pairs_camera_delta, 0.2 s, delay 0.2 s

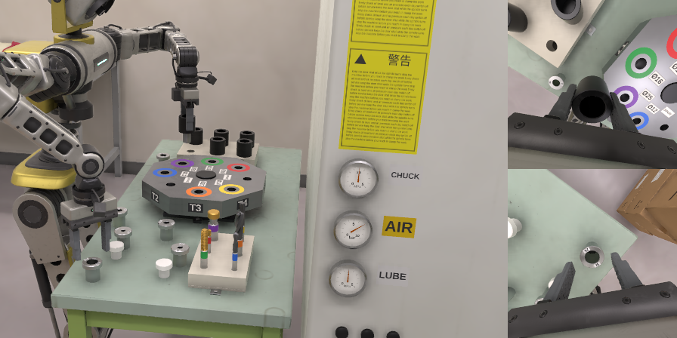R -359 178 1419, -5 93 36, -75 20 -63, 60. L -207 -140 1982, -4 93 36, 34 36 -87, 51. Base. Camera 767, 5 -93 -36

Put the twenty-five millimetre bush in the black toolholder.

R: position x=+0 y=+0 z=+0 rotation rx=+0.1 ry=+0.0 rz=+0.0 | L: position x=-1 y=+33 z=-85 rotation rx=-0.3 ry=+0.0 rz=-0.1 grip=-10 | base forward=+0 left=+0 turn_left=+0.0
